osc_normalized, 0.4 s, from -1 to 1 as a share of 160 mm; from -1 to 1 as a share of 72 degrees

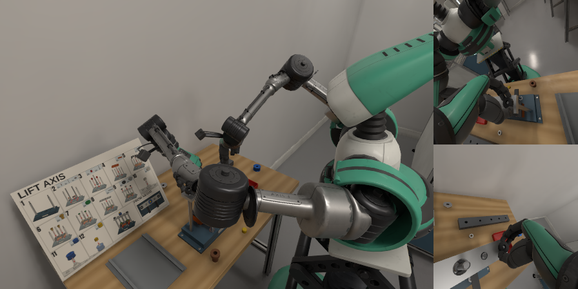R 461 14 984, 1 -1 -100, 50 -86 1, 20, tips 14 29 124, 24 64 125, 6 64 125, -10 43 56, -22 42 51. L 500 194 984, 1 -1 -100, 97 26 0, 20, tips 15 -29 124, 23 -63 125, 6 -64 124, -10 -43 56, -22 -41 51. Base. Camera 160 678 1498, 39 -77 -51, -89 -46 1

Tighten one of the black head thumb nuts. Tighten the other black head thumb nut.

[-0.005, -0.003, -0.002, 0.008, 0.007, 0.316, 0.49, -0.031, -0.117, 0.028, 0.008, 0.056, 0.012, 0.000, 0.063, 0.020, 0.000, 0.000, 0.000, 0.000, 0.000, 0.000, 0.001, 0.007, 0.009, -0.006, -0.004, 0.278, 0.49, -0.004, 0.110, 0.026, 0.008, -0.051, 0.013, 0.001, -0.051, 0.016, 0.000, 0.000, 0.000, 0.000, 0.000, 0.000, 0.000, 0.000, 0.000]
